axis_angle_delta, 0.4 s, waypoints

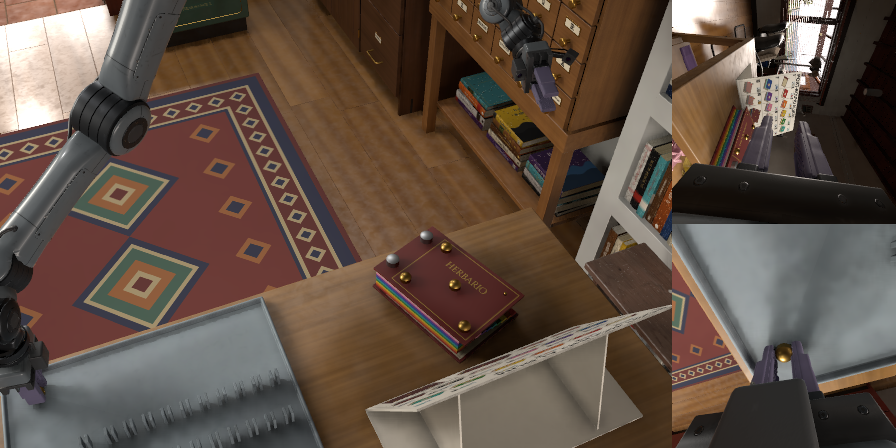R 11 -728 22, -1 0 -100, 77 -64 0, 21. L 430 260 225, 68 -73 -8, -2 -13 99, 29. Base. Camera 801 -876 1081, -43 53 -73, 79 62 -2

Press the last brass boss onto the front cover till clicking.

right position: 4.3 5.0 7.5; rotation: 0.02 -0.06 1.00 8.7; gripper: 0.0
left rotation: -1.00 -0.09 0.05 0.2; gripper: 2.9
base: 0.0 0.0 0.0
